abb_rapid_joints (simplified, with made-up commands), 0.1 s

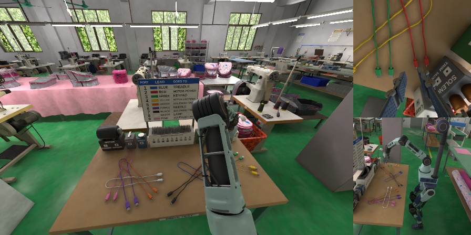R joints -2 52 -41 87 40 38 -5, 603 -300 107, 22 -23 -95, 72 69 0, 30. Torso joints 366. Base. Head -6 32. Camera 10 126 724, 84 -9 -53, -10 -99 0
MoveAbsJ [-1.7,51.7,-40.8,86.6,39.7,37.6,-5.0], v10, fine, tool0;
g_MoveTo 29.8;
Set_torso [366.5];
Set_base [0.0,0.0,0.0];
Set_head [-5.8,32.3];

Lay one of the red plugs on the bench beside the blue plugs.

MoveAbsJ [-2.0,55.0,-40.9,83.1,40.7,36.5,-1.2], v200, fine, tool0;
Set_base [-0.1,0.0,0.0];
Set_head [-5.8,32.2];
